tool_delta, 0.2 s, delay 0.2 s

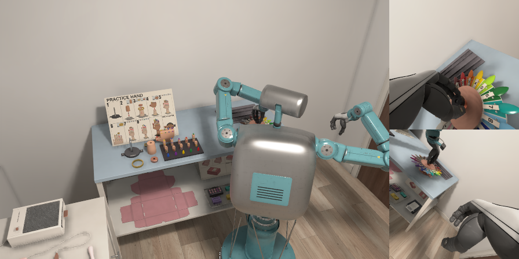R 779 1056 1450, 0 100 -1, -30 1 95, 40, tips 15 20 125, 24 75 125, 7 74 125. L 377 1125 1671, 0 100 0, 43 0 -90, 24, tips 16 -26 124, 24 -63 126, 7 -65 125. Base. Camera 1221, -1 58 81, 100 2 0

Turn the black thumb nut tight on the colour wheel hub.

R500500500500500500500t500500500i500500501m500500500 L501500500500500604485t500489497i499506499m500504499
